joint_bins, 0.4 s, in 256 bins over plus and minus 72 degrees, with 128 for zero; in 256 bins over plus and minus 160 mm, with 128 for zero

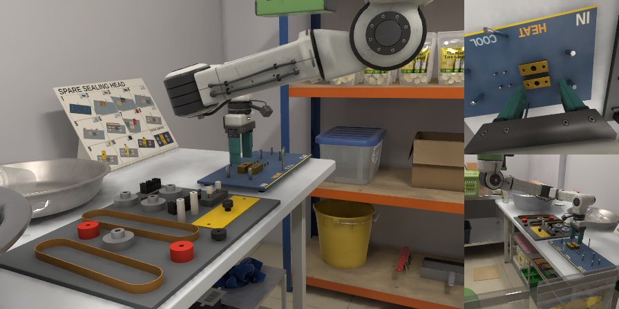R joints -12 76 86 87 -75 -93 -75, 751 -287 62, 0 0 -100, -1 100 0, 64. Torso joints 316. Base. Camera 206 779 348, 46 -86 -23, -88 -47 -4

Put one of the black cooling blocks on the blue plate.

113 132 126 125 124 127 147 183 128 128 128 128
